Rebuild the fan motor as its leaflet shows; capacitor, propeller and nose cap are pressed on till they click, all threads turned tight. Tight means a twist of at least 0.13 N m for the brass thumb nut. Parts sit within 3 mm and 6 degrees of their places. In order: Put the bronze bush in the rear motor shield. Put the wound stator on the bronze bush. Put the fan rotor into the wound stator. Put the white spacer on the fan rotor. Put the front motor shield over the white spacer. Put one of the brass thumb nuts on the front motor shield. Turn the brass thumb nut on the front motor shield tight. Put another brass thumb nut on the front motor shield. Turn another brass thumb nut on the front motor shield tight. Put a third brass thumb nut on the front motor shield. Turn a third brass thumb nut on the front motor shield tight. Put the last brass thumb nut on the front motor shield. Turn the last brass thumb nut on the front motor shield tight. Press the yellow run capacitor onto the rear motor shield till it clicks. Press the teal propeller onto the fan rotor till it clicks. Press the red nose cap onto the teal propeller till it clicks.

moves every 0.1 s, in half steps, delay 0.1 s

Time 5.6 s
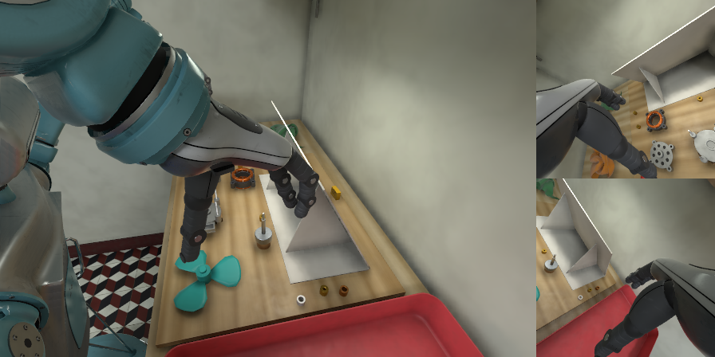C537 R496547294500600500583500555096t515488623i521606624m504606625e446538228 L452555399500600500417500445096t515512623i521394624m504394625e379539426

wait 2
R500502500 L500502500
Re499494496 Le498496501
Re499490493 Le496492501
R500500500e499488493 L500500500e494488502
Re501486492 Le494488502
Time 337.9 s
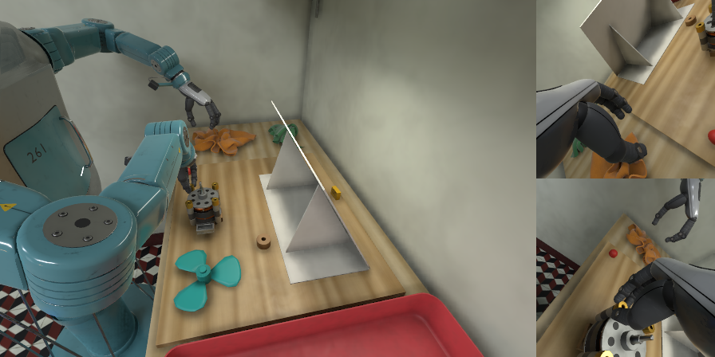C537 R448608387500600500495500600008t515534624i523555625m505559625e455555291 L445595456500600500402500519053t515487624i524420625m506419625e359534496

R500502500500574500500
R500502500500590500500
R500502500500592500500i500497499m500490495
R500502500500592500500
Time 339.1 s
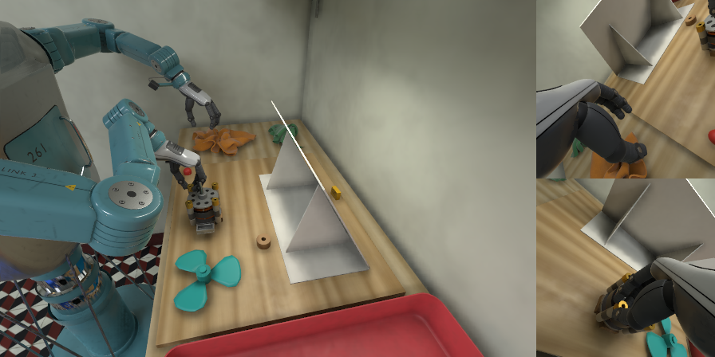C537 R449608387500600501600500497008t515535624i524555625m506559625e448568319 L445595456500600500402500519053t515487624i524420625m506419625e359534496

hold
R499502498498498501500t500509497i499498499m500491496e506490498
R499502498498496501500t500503499i500499500m500496499e509484498
Rt500499500i500501500m500501500
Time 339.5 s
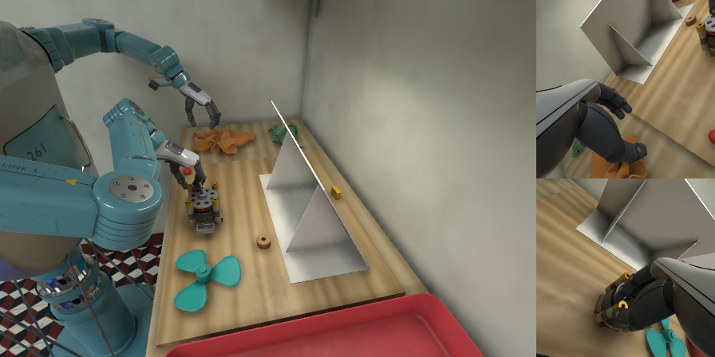C537 R449608387500600500600500495008t515534624i524555625m506560625e448567320 L445595456500600500402500519053t515487624i524420625m506419625e359534496

R499500498500490500500i500501500
R499502498500456500500t499498500i500502500m500502500
R502502499498422501500t499498500i500502500m500502500
R502500499498404501500t500495500i500506500m500504500e529458414
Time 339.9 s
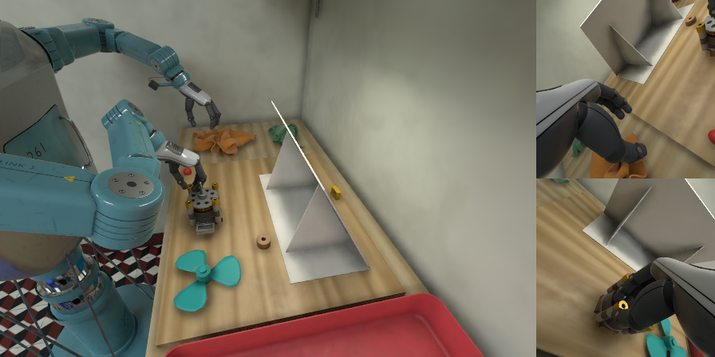C537 R449608387500600500600500509012t515533624i524557625m506561626e450564317 L445595456500600500402500519053t515487624i524420625m506419625e359534496

R500498500501400502500i500507500
R499498498501400502500t500498500m500502500e517456416
R499498498501400502500i499503500
R500498500501400502500
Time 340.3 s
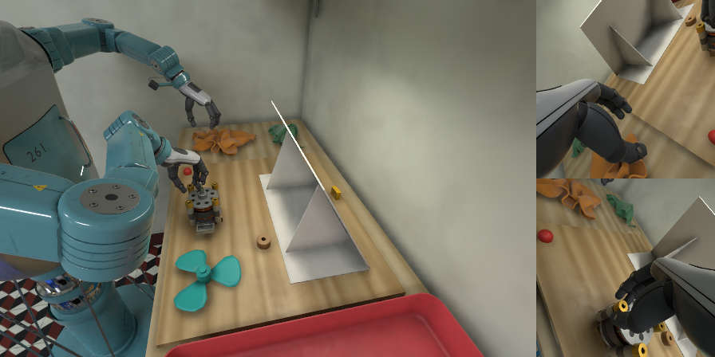C537 R448608387500600499570501572021t515528624i525564625m506565626e455556300 L445595456500600500402500519053t515487624i524420625m506419625e359534496

R500498500501402502500e509440468
R503498500503410500500
R504496502504420502500
R504498502501426502500
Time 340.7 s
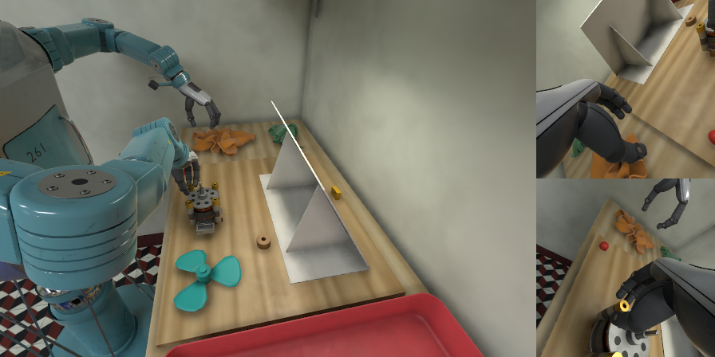C537 R448608386501600499506501600022t515529624i524565625m506565626e457544293 L445595456500600500402500519053t515487624i524420625m506419625e359534496

R503496503501426502500e500514521
R500496503501424502500
R500500500501418502500
R500500500500408500500
